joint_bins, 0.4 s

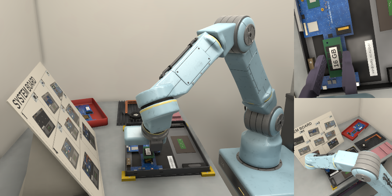R joints -36 33 2 88 -55 97 -73, 501 228 906, -1 -53 -85, -100 2 0, 29. Torso joints 372. Camera 575 886 1257, -8 -95 -29, -100 9 -2

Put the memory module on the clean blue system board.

128 129 129 130 129 125 131 68 128
